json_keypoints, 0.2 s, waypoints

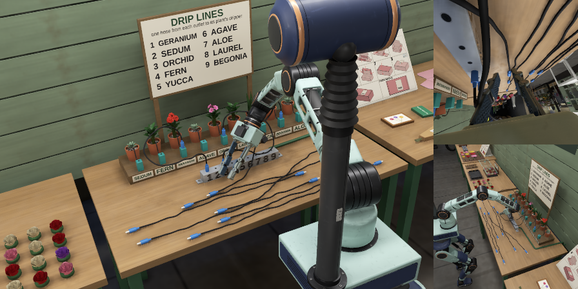R 570 115 54, -27 66 -70, -93 -38 0, 34. Base. Camera -688 583 984, 81 -28 -52, -37 -93 -8
{"arm": {"points": [601.8, 36.5, 138.5, 594.4, 125.5, 54.0, 544.8, 105.1, 54.0]}, "base": [0.0, 0.0, 0.000]}

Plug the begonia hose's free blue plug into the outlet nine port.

{"arm": {"points": [566.9, 62.1, 139.4, 574.4, 150.5, 54.4, 522.7, 139.3, 54.6]}}
